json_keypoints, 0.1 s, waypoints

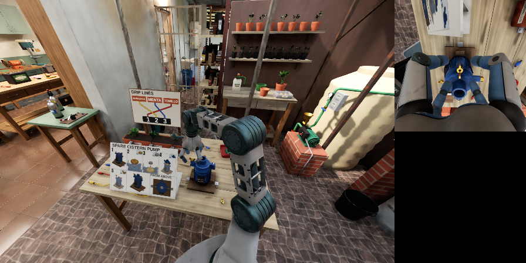R 540 -18 221, 0 0 -100, 29 -96 0, 72, tips 0 -47 157, 45 0 157, 0 44 158, -45 0 157. Base. Camera 22 134 783, 77 -27 -58, -33 -94 0
{"arm": {"points": [539.8, -18.7, 341.3, 526.4, 25.8, 221.5, 553.0, -62.2, 221.1], "thumb": [0.0, -46.6, 157.2], "index": [44.6, 0.0, 157.4], "middle": [0.0, 44.4, 157.5], "ring": [-44.6, 0.0, 157.5]}, "base": [0.0, 0.0, 0.000]}

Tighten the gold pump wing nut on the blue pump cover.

{"arm": {"points": [540.0, -19.0, 347.4, 521.4, 31.1, 227.6, 558.3, -68.1, 227.2], "thumb": [0.0, -52.7, 157.0], "index": [52.2, 0.0, 157.1], "middle": [0.0, 52.1, 157.2], "ring": [-52.2, 0.0, 157.2]}, "base": [0.1, 0.0, 0.000]}
